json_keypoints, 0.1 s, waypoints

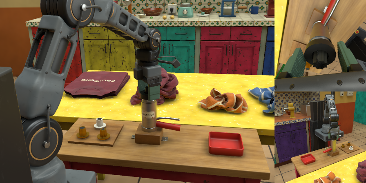R 481 -206 180, 1 0 -100, -81 -59 0, 67. Base. Camera -501 -379 564, 91 20 -35, 20 -98 -3
{"arm": {"points": [480.6, -205.2, 300.5, 516.7, -179.8, 180.6, 446.2, -231.6, 180.4]}, "base": [0.0, 0.0, 0.000]}

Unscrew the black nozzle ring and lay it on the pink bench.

{"arm": {"points": [481.0, -205.7, 300.3, 525.3, -206.9, 180.5, 437.8, -204.2, 180.1]}, "base": [0.3, 0.0, 0.000]}
